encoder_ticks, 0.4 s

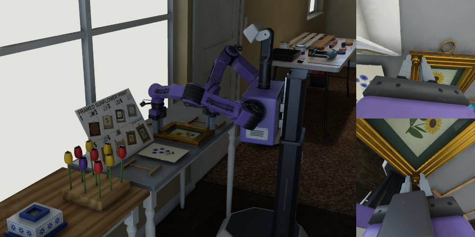R joints 129 14 70 120 99 78 -159, 315 20 48, 0 0 -100, 75 -66 0, 24. L joints 120 29 55 84 92 90 1, 566 158 45, 1 0 -100, -27 -96 0, 24. Torso joints 571. Base. Camera -247 2170 881, 31 -89 -34, -94 -33 0
3514,2212,2843,3413,3169,2934,242,24,3408,2376,2679,3001,3093,3069,2064,24,571,0,0,2048

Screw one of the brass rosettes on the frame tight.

3542,2198,2817,3412,3207,2901,834,13,3403,2374,2683,2995,3088,3078,1461,12,571,0,0,2048
